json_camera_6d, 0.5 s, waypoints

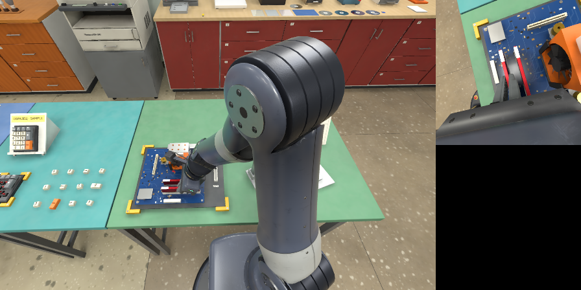R -129 148 680, -46 55 69, -3 -79 61, 6. Base. Head 0 52. Camera 689, 0 -62 -79
{"arm": {"position": [-0.129, 0.148, 0.680], "rotation": [-0.887, -0.262, -0.381, -0.030, -0.790, 0.612], "gripper": 0.006}, "base": [0.000, 0.000, 0.000], "head": [-0.002, 0.907]}

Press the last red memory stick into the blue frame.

{"arm": {"position": [-0.130, 0.152, 0.686], "rotation": [-0.888, -0.261, -0.379, -0.030, -0.790, 0.613], "gripper": 0.000}, "base": [0.000, 0.000, 0.000], "head": [-0.003, 0.907]}
